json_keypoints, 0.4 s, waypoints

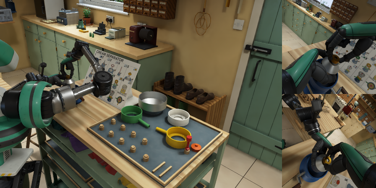R 557 -200 168, -1 -1 -100, 39 92 -1, 21, tips 14 28 124, 23 65 125, 5 64 124, -10 40 62, -21 40 56. L 556 -201 118, 8 -89 -45, -100 -9 1, 62, tips 15 -9 124, 25 -86 126, 6 -88 125, -11 -43 56, -22 -42 51. Base. Camera -788 -567 738, 89 -6 -45, -4 -100 5
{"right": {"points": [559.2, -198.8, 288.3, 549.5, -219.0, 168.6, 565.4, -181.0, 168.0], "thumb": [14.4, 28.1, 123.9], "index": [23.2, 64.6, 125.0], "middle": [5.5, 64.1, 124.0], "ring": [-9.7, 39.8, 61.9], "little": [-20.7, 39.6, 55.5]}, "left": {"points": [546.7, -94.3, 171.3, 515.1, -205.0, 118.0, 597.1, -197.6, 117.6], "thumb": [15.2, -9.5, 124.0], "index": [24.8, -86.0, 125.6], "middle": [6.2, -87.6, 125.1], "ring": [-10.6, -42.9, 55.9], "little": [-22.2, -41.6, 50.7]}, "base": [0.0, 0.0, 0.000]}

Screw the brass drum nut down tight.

{"right": {"points": [560.0, -202.7, 289.9, 546.4, -205.8, 170.0, 571.8, -199.2, 169.9], "thumb": [17.5, 46.6, 118.5], "index": [22.5, 54.6, 122.0], "middle": [5.5, 56.6, 121.6], "ring": [-9.6, 40.2, 57.6], "little": [-20.9, 40.1, 52.3]}, "left": {"points": [547.3, -94.0, 168.9, 523.1, -204.0, 115.4, 590.2, -197.8, 114.9], "thumb": [14.5, -33.7, 120.5], "index": [22.8, -73.7, 124.3], "middle": [6.1, -74.7, 123.1], "ring": [-10.3, -42.8, 55.7], "little": [-21.8, -41.7, 50.6]}}
